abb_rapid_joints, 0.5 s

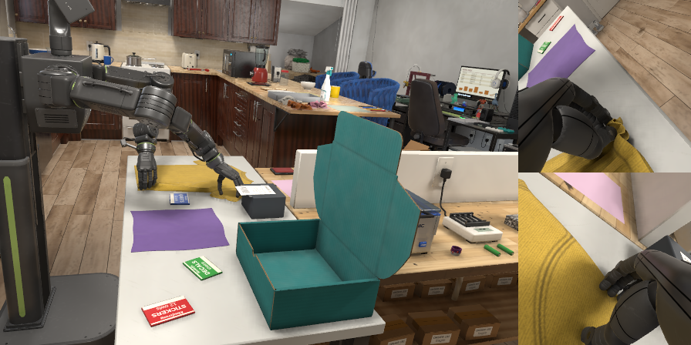R joints 90 36 -120 93 -137 56 -82, 595 -190 794, 2 0 -100, 96 -27 2, 45, tips 11 11 104, 17 68 105, 3 69 105, -11 68 102, -23 70 92. L joints 87 11 -119 116 50 -32 37, 302 -111 793, 0 0 -100, -1 100 0, 0, tips 15 -39 101, 17 -51 106, 4 -48 105, -10 -43 103, -23 -44 92. Torso joints 671. Base. Camera 296 -1446 1302, 29 90 -31, 96 -27 9
T_ROB_R: MoveAbsJ [89.8,36.1,-120.1,92.9,-137.4,56.5,-82.1], vmax, fine, tool0;
T_ROB_R: g_MoveTo 45.1;
T_ROB_R: Set_thumb [11.3,10.7,104.3];
T_ROB_R: Set_index [17.0,68.3,105.1];
T_ROB_R: Set_middle [3.1,68.6,105.1];
T_ROB_R: Set_ring [-10.7,68.5,102.3];
T_ROB_R: Set_little [-22.9,69.9,91.9];
T_ROB_L: MoveAbsJ [86.6,10.7,-118.9,116.0,49.5,-32.1,36.6], vmax, fine, tool0;
T_ROB_L: g_MoveTo 0.0;
T_ROB_L: Set_thumb [15.1,-39.5,101.2];
T_ROB_L: Set_index [17.3,-51.4,105.9];
T_ROB_L: Set_middle [4.5,-47.6,104.9];
T_ROB_L: Set_ring [-10.3,-42.7,102.7];
T_ROB_L: Set_little [-23.1,-43.5,91.8];
Set_torso [671.4];
Set_base [0.0,0.0,0.0];

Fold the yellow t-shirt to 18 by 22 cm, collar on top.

T_ROB_R: MoveAbsJ [89.6,36.3,-120.1,93.9,-138.2,57.0,-81.1], vmax, fine, tool0;
T_ROB_R: g_MoveTo 0.0;
T_ROB_R: Set_thumb [17.1,55.1,87.3];
T_ROB_R: Set_index [17.0,43.0,99.1];
T_ROB_R: Set_middle [3.3,53.6,101.5];
T_ROB_R: Set_ring [-10.7,60.3,102.4];
T_ROB_R: Set_little [-22.9,61.8,91.9];
T_ROB_L: MoveAbsJ [86.5,10.6,-119.0,115.8,49.5,-32.1,36.6], vmax, fine, tool0;
T_ROB_L: Set_thumb [19.1,-69.9,79.5];
T_ROB_L: Set_index [16.4,-25.0,93.0];
T_ROB_L: Set_middle [4.2,-36.4,99.1];
T_ROB_L: Set_ring [-10.3,-43.1,102.5];
T_ROB_L: Set_little [-23.0,-43.5,91.8];
